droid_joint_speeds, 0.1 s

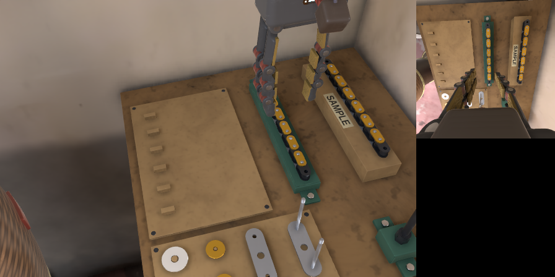R joints 15 19 34 90 0 36 -80, 571 -145 898, 0 0 -100, 90 -43 0, 49. Torso joints 246. Base. Camera 249 -407 1281, 37 53 -76, 78 -62 -6

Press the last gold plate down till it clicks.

[-0.02, -0.03, 0.01, 0.03, 0.03, -0.03, -0.01, 0.36, 0.000, 0.000, 0.000, 0.00]
